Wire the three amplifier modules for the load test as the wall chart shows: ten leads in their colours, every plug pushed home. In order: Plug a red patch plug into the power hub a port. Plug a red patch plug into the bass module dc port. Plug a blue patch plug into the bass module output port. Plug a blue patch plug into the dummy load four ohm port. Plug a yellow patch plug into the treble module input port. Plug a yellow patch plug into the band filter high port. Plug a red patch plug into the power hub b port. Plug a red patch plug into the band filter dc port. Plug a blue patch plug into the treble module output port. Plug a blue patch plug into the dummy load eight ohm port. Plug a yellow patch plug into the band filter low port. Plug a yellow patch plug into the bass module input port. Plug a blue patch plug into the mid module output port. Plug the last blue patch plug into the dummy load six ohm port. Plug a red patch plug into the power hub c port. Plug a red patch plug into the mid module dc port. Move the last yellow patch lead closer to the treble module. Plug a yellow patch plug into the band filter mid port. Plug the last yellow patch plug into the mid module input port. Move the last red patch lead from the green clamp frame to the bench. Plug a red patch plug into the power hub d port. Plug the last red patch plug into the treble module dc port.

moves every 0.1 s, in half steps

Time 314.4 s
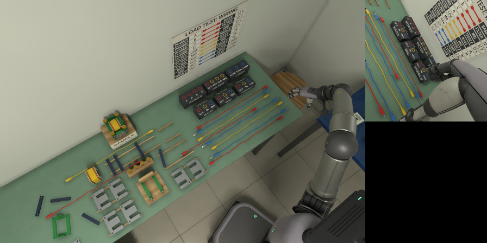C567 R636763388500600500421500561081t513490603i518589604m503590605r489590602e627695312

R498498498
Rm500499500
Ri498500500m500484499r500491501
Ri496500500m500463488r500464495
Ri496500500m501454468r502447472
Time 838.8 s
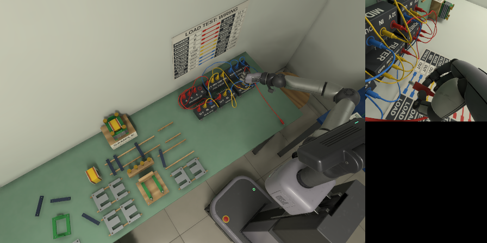C567 R581789442465550579407493463002t514527590i516547592m505538553r492536547e675739379

hold
hold
hold
hold
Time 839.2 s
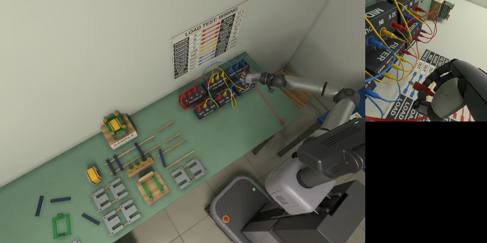C567 R581789442465550579407493463002t514527590i516547592m505538553r492536547e675739379

hold
hold
hold
hold
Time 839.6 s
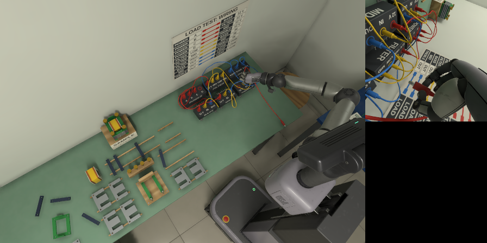C567 R581789442465550579407493463002t514527590i516547592m505538553r492536547e675739379

hold
hold
hold
hold
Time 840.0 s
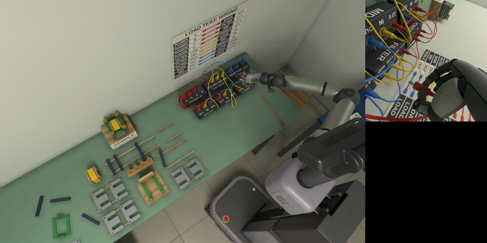C567 R581789442465550579407493463002t514527590i516547592m505538553r492536547e675739379

Rt499504498
hold
hold
hold
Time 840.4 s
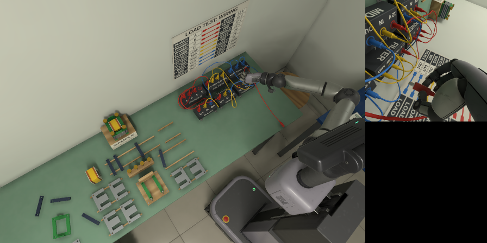C567 R581789442465550579407493463002t513527590i516547592m505538553r492536547e675739379

hold
hold
hold
hold
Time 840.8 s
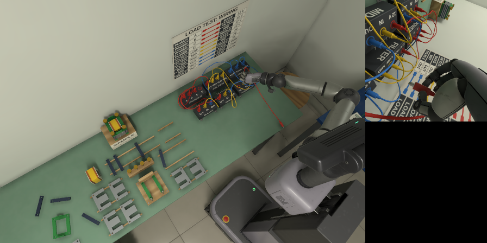C567 R581789442465550579407493463002t513527590i516547592m505538553r492536547e675739379

hold
hold
hold
hold
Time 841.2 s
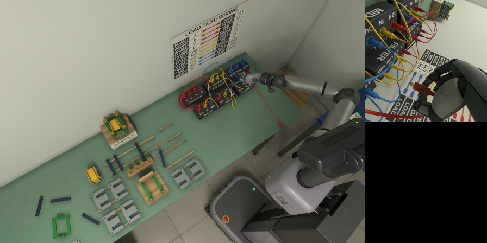C567 R581789442465550579407493463002t513527590i516547592m505538553r492536547e675739379

hold
hold
hold
hold
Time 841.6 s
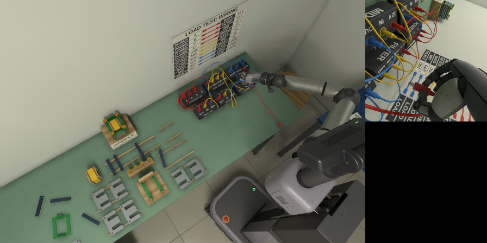C567 R581789442465550579407493463002t513527590i516547592m505538553r492536547e675739379

hold
hold
hold
hold
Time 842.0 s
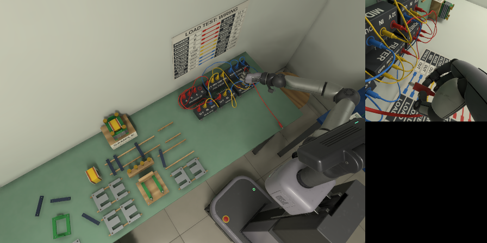C567 R581789442465550579407493463002t513527590i516547592m505538553r492536547e675739379

hold
hold
hold
hold
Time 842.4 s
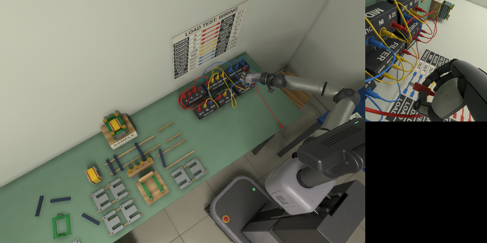C567 R581789442465550579407493463002t513527590i516547592m505538553r492536547e675739379

hold
hold
hold
Rt501504499
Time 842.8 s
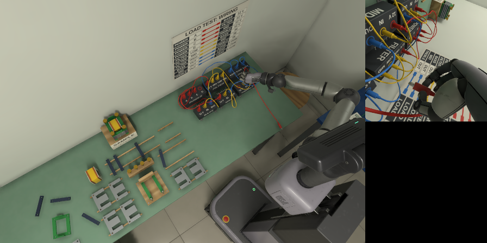C567 R581789442465550579407493463002t513527590i516547592m505538553r492536547e675739379

hold
hold
hold
hold
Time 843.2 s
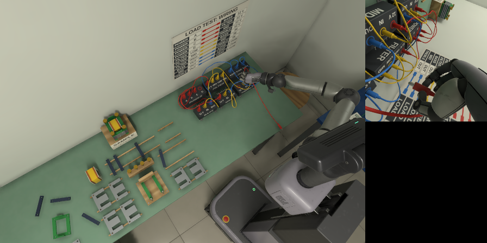C567 R581789442465550579407493463002t514527590i516547592m505538553r492536547e675739379

hold
hold
hold
hold
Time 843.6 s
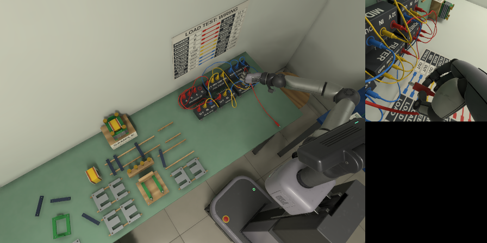C567 R581789442465550579407493463002t514527590i516547592m505538553r492536547e675739379

hold
R500498478494506502500
R499498458484514506500
R497498438476520508500
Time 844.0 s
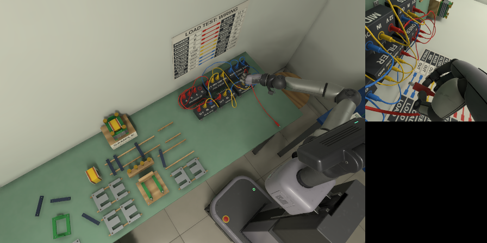C567 R582789439467553578406490467002t514527590i516547592m505538553r492536547e676739378

R495500428472524510500
R493502420468526510500t501505498
R491502416464528512500e502458494
R489502416462532512500e488436502
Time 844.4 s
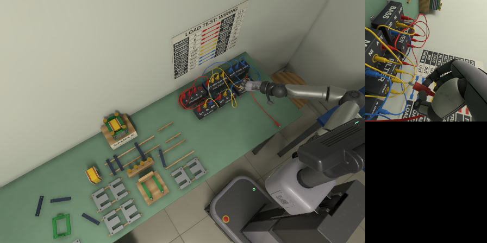C567 R581790429473562573404482481002t514527590i516547592m505538553r492536547e679738376

R487502418462534514500t501506497i501495497e482432506
R481504422460534515500t501507497i501494497m500500499e476448510
R475506428460532515500t501508497i501493496e474468514
R469514434458532515500i501492495e464486522
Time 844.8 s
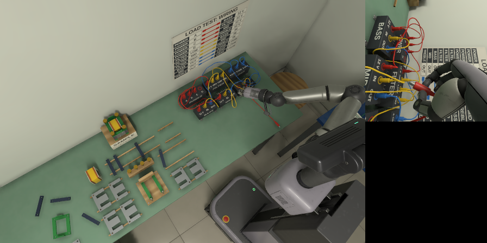C567 R579791416481575563404473503002t514528590i516546591m505538553r492536547e676729377

R463518438460532515500t502509496i502491495
R457524441460534515500
R453530439460534515500
R451536439460534515500t502510495
